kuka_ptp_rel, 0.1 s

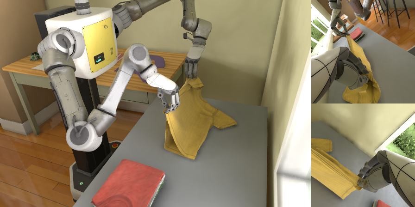R joints 36 35 -28 138 30 -115 55, 547 -182 202, 0 0 -100, 100 6 0, 0, tips 18 45 133, 25 60 136, 7 59 135, -11 53 131. L joints 99 71 -103 124 122 -34 -39, 525 153 187, 0 0 -100, 0 100 0, 0, tips 18 -45 133, 25 -60 135, 6 -61 135, -11 -56 132. Torso joints 698. Base. Camera 861 -892 700, -39 75 -53, 90 43 -5

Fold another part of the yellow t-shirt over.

R: PTP_REL {A1 0.06, A2 0.57, A3 -0.40, A4 0.15, A5 0.30, A6 0.39, A7 0.57}
L: PTP_REL {A1 -0.03, A2 0.05, A3 -0.07, A4 0.09, A5 -0.08, A6 0.07, A7 0.01}
